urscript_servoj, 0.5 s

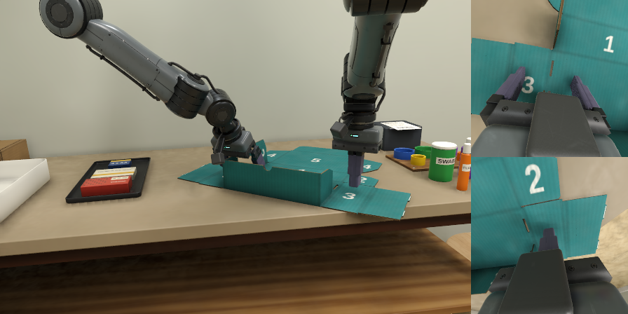R joints -16 4 -13 85 0 -68 17, 294 -185 33, 1 0 -100, -6 -100 0, 0. L joints -2 22 -67 78 28 -40 44, 307 99 20, 51 -4 -86, -7 -100 0, 94. Torso joints 714. Base. Camera -501 -320 317, 84 46 -28, 47 -88 -4
servoj([-0.2820, 0.0666, -0.2229, 1.4859, -0.0072, -1.1891, 0.3034]) # right
rq_move(255) # right
servoj([-0.0320, 0.3762, -1.1727, 1.3620, 0.4890, -0.7038, 0.7701]) # left
rq_move(0) # left
set_torso([0.714])
set_base([0.000, 0.000, 0.0000])

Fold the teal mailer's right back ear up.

servoj([-0.0854, 0.0495, -0.0698, 1.2612, -0.1122, -1.1650, 0.2426]) # right
rq_move(254) # right
servoj([-0.0351, 0.3652, -1.1684, 1.3316, 0.4713, -0.6909, 0.7862]) # left
